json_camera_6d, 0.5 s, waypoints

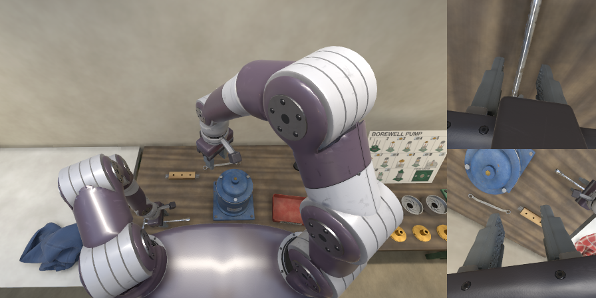R -23 32 662, 0 54 84, -70 60 -39, 44. L -273 332 1006, 17 53 83, -9 -83 55, 40. Base. Camera 1061, 0 -55 -84
{"right": {"position": [-0.023, 0.032, 0.662], "rotation": [0.715, 0.589, -0.376, -0.699, 0.599, -0.390], "gripper": 0.044}, "left": {"position": [-0.273, 0.332, 1.006], "rotation": [-0.982, 0.165, 0.098, -0.085, -0.832, 0.548], "gripper": 0.040}, "base": [0.000, 0.000, 0.000]}

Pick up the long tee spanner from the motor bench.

{"right": {"position": [-0.023, 0.032, 0.662], "rotation": [0.715, 0.589, -0.377, -0.699, 0.600, -0.390], "gripper": 0.044}, "left": {"position": [-0.274, 0.344, 1.025], "rotation": [-0.982, 0.164, 0.097, -0.087, -0.836, 0.542], "gripper": 0.040}, "base": [0.000, 0.000, 0.000]}
